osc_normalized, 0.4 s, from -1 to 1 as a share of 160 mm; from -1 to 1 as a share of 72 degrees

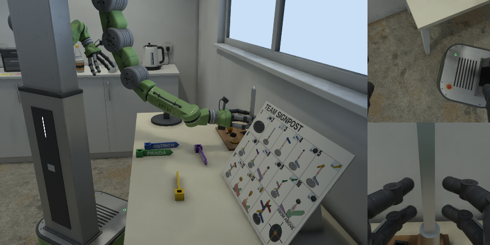R 236 -783 127, 57 -81 -10, -82 -58 0, 30, tips 18 -23 146, 18 23 147, -18 23 147, -18 -23 147. L 301 85 255, 13 -50 -86, -98 -21 -3, 126, tips 18 74 147, 18 -74 147, -18 -74 147, -18 74 147. Base. Camera -917 -1096 538, 82 45 -34, 48 -88 0

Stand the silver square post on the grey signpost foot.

[0.000, -0.002, -0.001, 0.000, 0.000, 0.000, 0.75, 0.000, 0.031, 0.000, 0.000, -0.034, 0.000, 0.000, -0.034, 0.000, 0.000, 0.035, 0.000, 0.000, -0.002, 0.000, 0.000, 0.000, 0.000, -1.00, 0.000, 0.000, 0.000, 0.000, 0.000, 0.000, 0.000, 0.000, 0.000, 0.000, 0.000, 0.000, 0.000, 0.000, 0.000]
